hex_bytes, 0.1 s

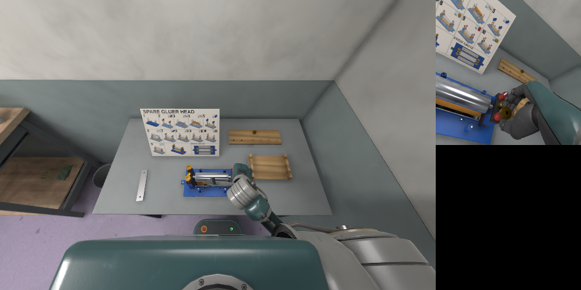R 76 632 199, -1 100 0, 21 0 98, 20, tips 14 29 125, 24 64 126, 6 64 125, -10 40 66, -21 39 60. Base. Head 0 60. Camera 796, 0 86 51, 100 0 0

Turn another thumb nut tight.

8037F77F38107FBAADB928077A780080084D7F3800842800800800800800800800800800800800800
